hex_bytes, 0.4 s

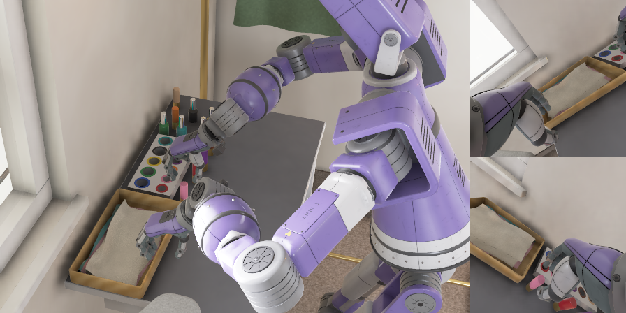R -75 1185 1374, 0 100 0, -97 0 25, 40, tips 15 19 124, 24 74 125, 6 74 125, -10 40 66. L -101 1162 1100, 0 100 1, 97 1 -25, 42, tips 15 -18 124, 21 -75 125, 4 -75 125, -12 -76 122. Base. Camera 1281, 3 63 78, 100 -4 0

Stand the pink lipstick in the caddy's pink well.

7FE802872800800800B0680183D8008007BF8007FF7BD7FF800800800800800800800800800901800800800800800800800800800800800800800800800
